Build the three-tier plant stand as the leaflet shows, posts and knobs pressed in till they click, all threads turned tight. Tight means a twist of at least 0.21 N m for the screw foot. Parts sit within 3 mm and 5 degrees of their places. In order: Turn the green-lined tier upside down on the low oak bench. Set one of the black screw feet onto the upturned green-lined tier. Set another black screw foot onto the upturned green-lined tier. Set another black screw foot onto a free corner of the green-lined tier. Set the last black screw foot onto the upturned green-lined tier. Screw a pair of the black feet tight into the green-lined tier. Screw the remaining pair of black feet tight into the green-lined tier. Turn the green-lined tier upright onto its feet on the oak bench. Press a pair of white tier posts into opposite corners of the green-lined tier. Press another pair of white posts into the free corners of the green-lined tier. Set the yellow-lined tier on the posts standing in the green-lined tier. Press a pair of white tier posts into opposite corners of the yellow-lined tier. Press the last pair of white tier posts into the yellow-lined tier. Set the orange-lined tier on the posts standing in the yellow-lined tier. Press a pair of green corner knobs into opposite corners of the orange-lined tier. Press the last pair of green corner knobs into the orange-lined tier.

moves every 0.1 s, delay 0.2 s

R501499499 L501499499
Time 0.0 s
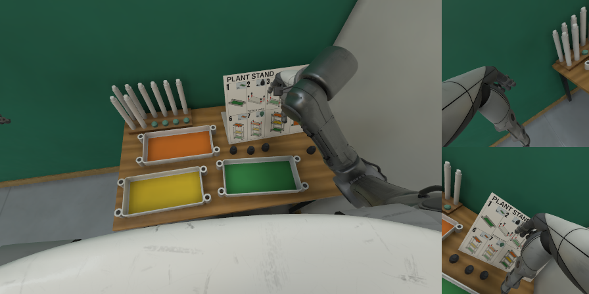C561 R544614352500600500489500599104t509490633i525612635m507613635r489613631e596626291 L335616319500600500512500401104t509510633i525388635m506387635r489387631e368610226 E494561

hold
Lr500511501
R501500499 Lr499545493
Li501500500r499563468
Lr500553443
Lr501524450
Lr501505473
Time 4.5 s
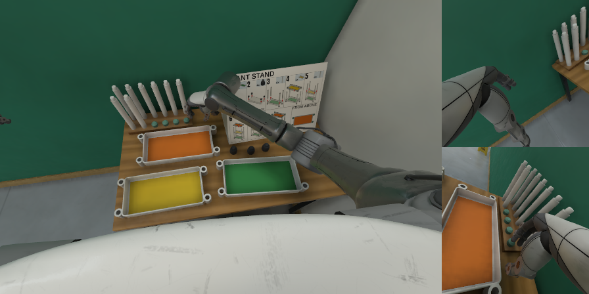C561 R475663376495600500407495536047t513519634i525582636m506582635r489543571e568620312 L336616319500600500512500401104t509510633i526388635m506387635r489457572e368610226 E494561

hold
R501499499
B497499498
B488495494
B476491489
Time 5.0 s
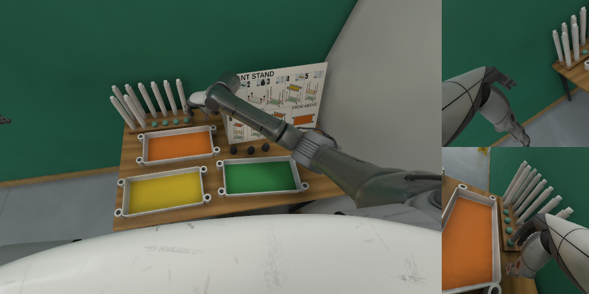C561 R475663376495600500407495536047t513519634i525582636m506582635r489543571e568620312 L336617318500600500512500401104t509510633i526388635m506387635r489457572e368610225 E494561

B465487484
B455483479
B446480474
B440478472
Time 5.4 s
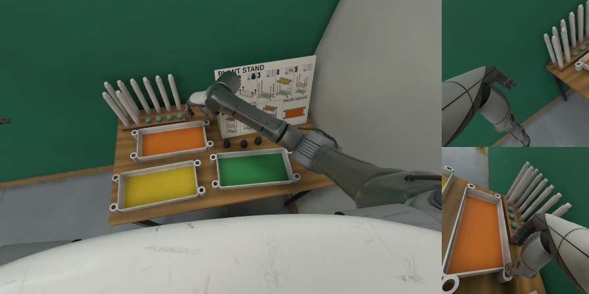C561 R475663375495600500407495536047t513519634i525582636m506582635r489543571e567620314 L336616318500600500511500401104t509510633i526388635m506387635r489457572e367610226 E494561

B437477470
B436476470
B438477470
B442479472
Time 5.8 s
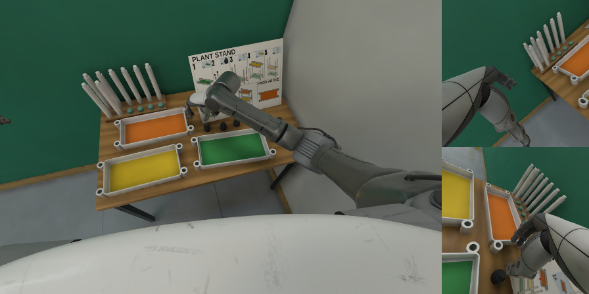C561 R475663376495600500407495536047t513519634i525582636m506582635r489543571e568620312 L336616318500600500512500401104t509510633i526388635m506387635r489457572e368610226 E494561

B448482475
B457484480
B468488485
B481492491
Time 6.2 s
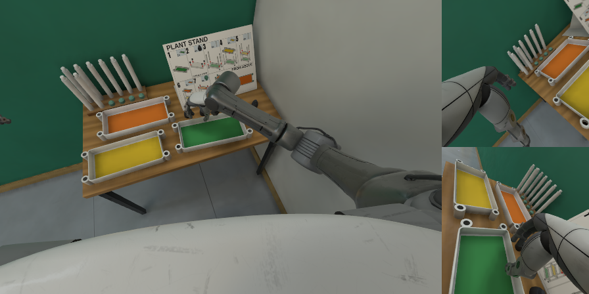C561 R475663376495600500407495536047t513519634i525582636m506582635r489543571e567620313 L335616319500600500512500401104t509510633i526388635m506387635r489457572e368610227 E494561

B492497496
hold
hold
hold
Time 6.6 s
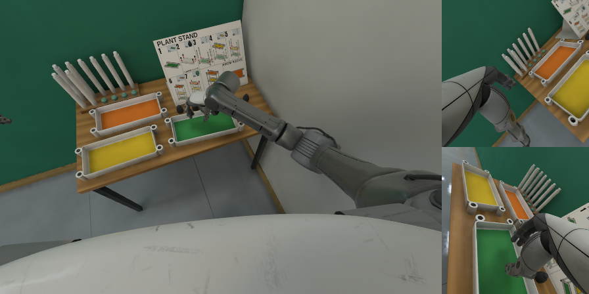C561 R475663376495600500407495536047t513519634i525582636m506582635r489543571e567620312 L335617319500600500512500401104t509510633i526388635m506387635r489457572e368610226 E494561

hold
hold
hold
hold
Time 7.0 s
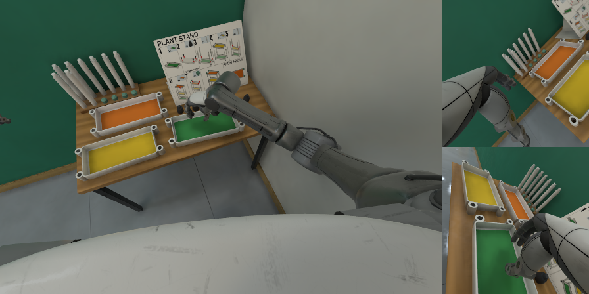C561 R475663376495600500407495536047t513519634i525582636m506582635r489543571e568620312 L336616319500600500512500401104t509510633i526388635m506387635r489457572e368610226 E494561

hold
hold
hold
hold
hold
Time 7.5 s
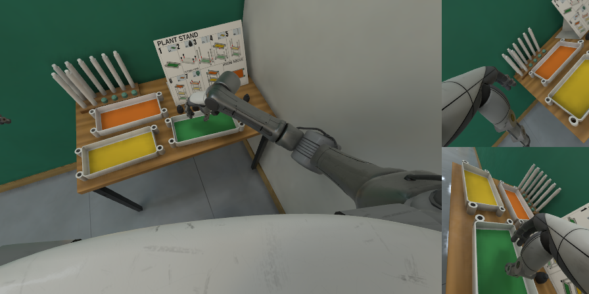C561 R475663376495600500407495536047t513519634i525582636m506582635r489543571e568620312 L336616319500600500512500401104t509510633i526388635m506387635r489457572e368610226 E494561

Re499504502 L501498499e497503503
R501498499e500507504 Le496505504
Re500509505 Le495507505
Re500508505 Le494506505
Re500511505 Le494507505
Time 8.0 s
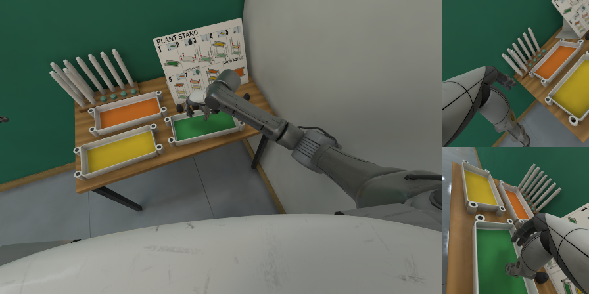C561 R475659376495600500407495536047t513519634i525582636m506582635r489543571e568619313 L336613319500600500511500401104t509510633i526388635m506387635r489457572e367609226 E494561

Re500512506 Le493508506
Re500513507 Le492510507
Re500514508 Le492510507
Re500514508 Le491510507
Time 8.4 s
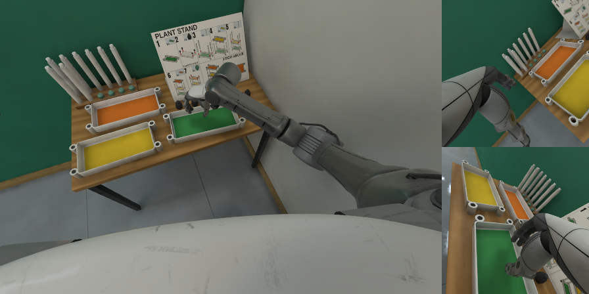C561 R475653376495600500407495536047t513519634i525582636m506582635r489543571e569617315 L336606319500600500512500401104t509510633i526388635m506387635r489457572e364605228 E494561

Re500514508 Le491510507
Re499514508 Le492510508
Re499514508 Le492509508
Re499513508 Le492509507
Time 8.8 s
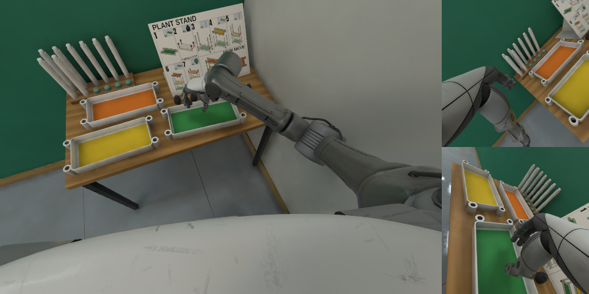C561 R475643376495600500407495536047t513519634i525582636m506582635r489543571e570614317 L336597319500600500511500401104t509510633i526388635m506387635r489457572e361601230 E494561

Re499513508 Le492508507
R501499500e499513508 Le493508507
Re498513508 Le493508508
Re498513508 Le493508508
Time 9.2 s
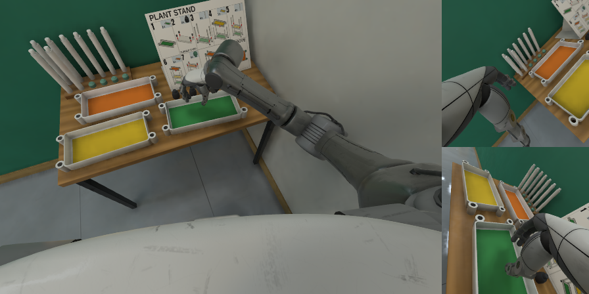C561 R475635376495600500407495536047t513519634i525582636m506582635r489543571e570611320 L336588319500600500511500401104t509510633i526388635m506387635r489457572e358595232 E494561

Re498512508 Le494507507
Re498509507 L501499499e495506506
Re498507505 Le496505505
R501500499e498505504 Le497503504
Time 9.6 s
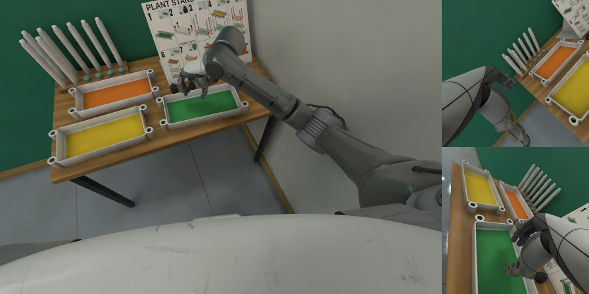C561 R475626376495600500407495536047t513519634i525582636m506582635r489543571e570608323 L336580319500600500511500401104t509510633i526388635m506387635r489457572e355590235 E494561

Re499504503
L501500499
hold
hold
